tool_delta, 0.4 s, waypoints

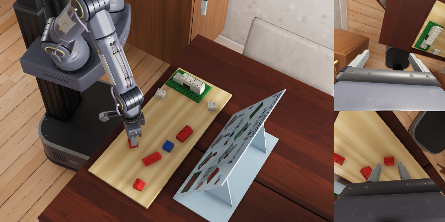R -87 1330 863, 0 100 0, -29 0 96, 46. L 190 1144 1365, 0 100 0, -36 0 -93, 110. Base. Camera 1391, 2 81 59, 100 -3 0

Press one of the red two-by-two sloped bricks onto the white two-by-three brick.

R500500518 L500500500500500500500 B500500500
